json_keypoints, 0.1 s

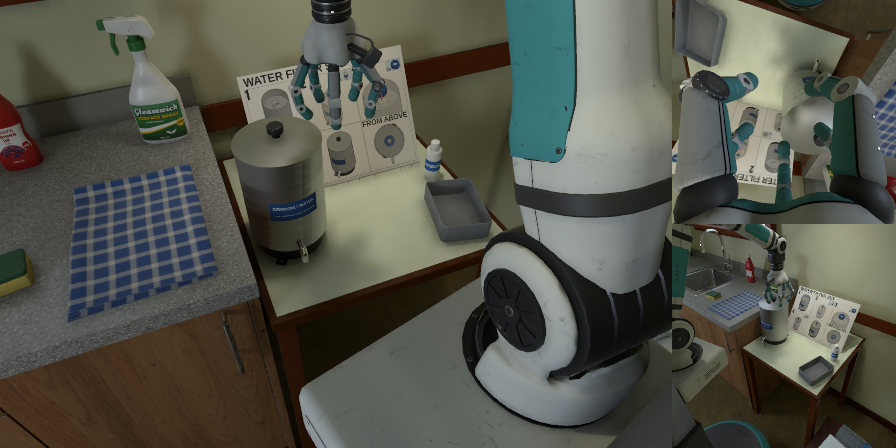R 570 -97 342, -1 -1 -100, 78 62 -1, 90, tips 0 -59 147, 48 -16 147, 29 40 147, -29 40 147, -48 -16 147. Base. Camera -35 282 741, 62 -38 -69, -55 -84 -4
{"arm": {"points": [570.1, -96.6, 462.2, 526.7, -131.4, 342.6, 612.3, -63.2, 341.8], "thumb": [0.0, -58.6, 147.0], "index": [47.7, -15.6, 147.0], "middle": [29.2, 40.4, 147.0], "ring": [-29.2, 40.4, 147.0], "little": [-48.0, -15.6, 147.0]}, "base": [0.0, 0.0, 0.000]}

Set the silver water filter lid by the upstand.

{"arm": {"points": [581.5, -86.0, 461.5, 542.5, -108.6, 341.4, 621.1, -64.4, 341.5], "thumb": [0.0, -49.6, 147.0], "index": [36.2, -11.6, 147.0], "middle": [22.2, 30.4, 147.0], "ring": [-22.2, 30.4, 147.0], "little": [-37.0, -11.6, 147.0]}, "base": [-0.1, 0.0, 0.000]}
